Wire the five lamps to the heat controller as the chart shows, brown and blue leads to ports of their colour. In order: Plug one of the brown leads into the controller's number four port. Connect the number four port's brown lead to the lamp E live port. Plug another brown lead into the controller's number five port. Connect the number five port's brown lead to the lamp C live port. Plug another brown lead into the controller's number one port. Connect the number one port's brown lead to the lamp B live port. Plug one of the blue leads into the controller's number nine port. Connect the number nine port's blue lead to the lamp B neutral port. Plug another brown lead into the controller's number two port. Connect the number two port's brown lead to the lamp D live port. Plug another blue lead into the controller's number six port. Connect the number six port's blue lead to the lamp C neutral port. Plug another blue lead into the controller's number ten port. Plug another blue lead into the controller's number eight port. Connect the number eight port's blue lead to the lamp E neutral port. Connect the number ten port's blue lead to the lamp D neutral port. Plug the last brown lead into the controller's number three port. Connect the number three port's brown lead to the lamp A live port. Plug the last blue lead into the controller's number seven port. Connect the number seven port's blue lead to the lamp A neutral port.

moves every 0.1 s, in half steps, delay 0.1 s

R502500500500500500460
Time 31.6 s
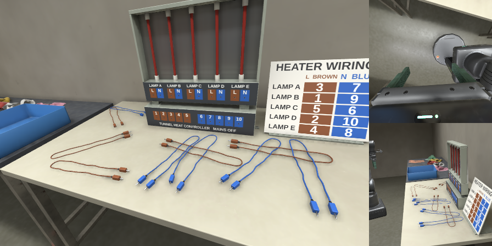C526 R381522290500600500600500495110e462436255

R501502510500502500460
R501508524502504500460
R501516546506510499500
R498526571510514499460
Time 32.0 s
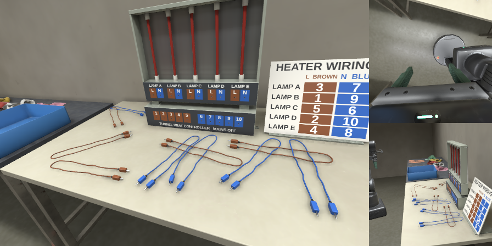C526 R381524294500600501600500492082e461436255

R497534595514518498460
R498540613516522498474
R499542621516524498500
R499544621518526497500
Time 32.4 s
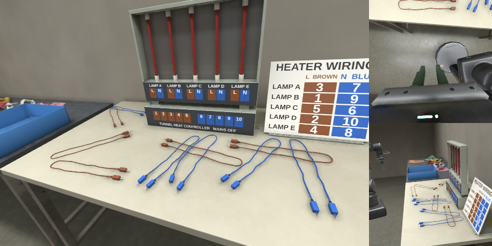C526 R380532316503599510597499477027e449436259

R499544621518526495500
R499542623517524493500
R497542624517524493500
R499544621517524493500
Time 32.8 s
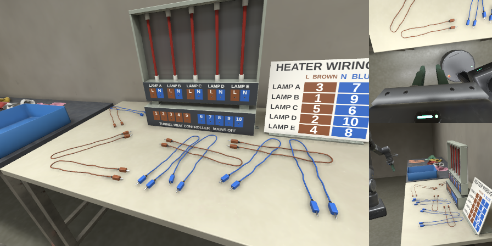C526 R380541343510597521591499459027e433440271

R499544621517524493500
R499542621517524492500
R499538609515522492500
R499532591511518494500
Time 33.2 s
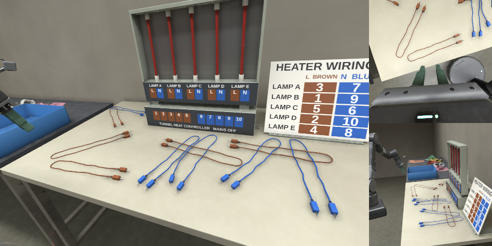C526 R379551369521594529582499443027e418448288

R499522567510514497500
R500514544508510497500
R500508526
R500504516502502500500
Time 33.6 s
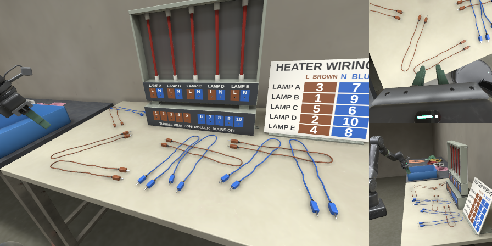C526 R378557384527591531576500435027e409457301

R503500508502502500500
R502498502
hold
hold
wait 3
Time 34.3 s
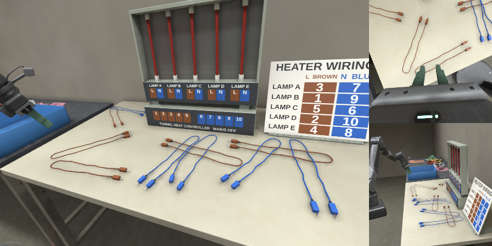C526 R379557385527591532576500434027e409458302

R503496495
hold
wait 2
R502502500
R502512500e498514500
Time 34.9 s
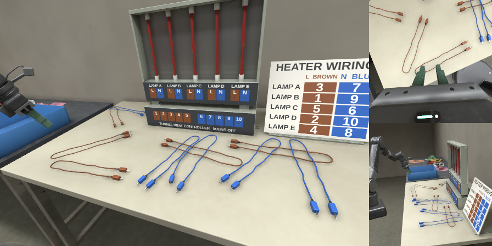C526 R379557385527591532576500434027e409458301

R502524498e498528500
R502534498e498538500
R502542498e496542503
R502548498e496544503
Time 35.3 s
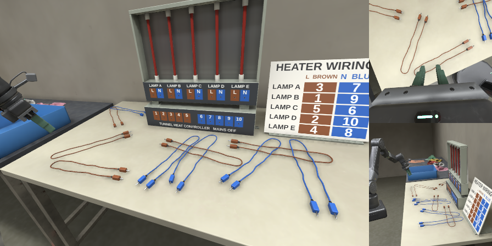C526 R379562385527591532576500434027e409463301

R502546498e496544503
R502540498e498542500
R502538498e498542500
R502538498e498542500
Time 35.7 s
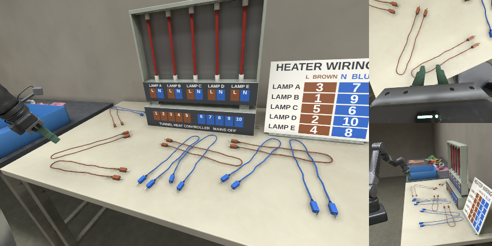C526 R379573385527591532576500434027e409472302

R502538500e498542500
R502538500e500542500
R504540497e498542500
R502536498e500540500
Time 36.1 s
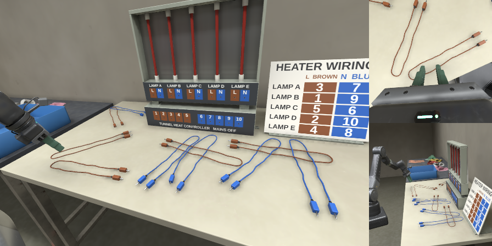C526 R379583385527591532576500434027e409484302

R502536498e498540500
R502536498e498540500
R502536498e498540500
R502532498e500540500
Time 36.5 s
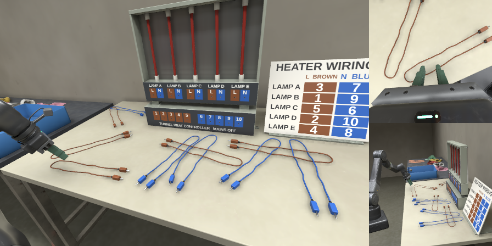C526 R379592385527591532575500434027e409493302

R502524498e502536498
R502510500e502522498
hold
R502498498
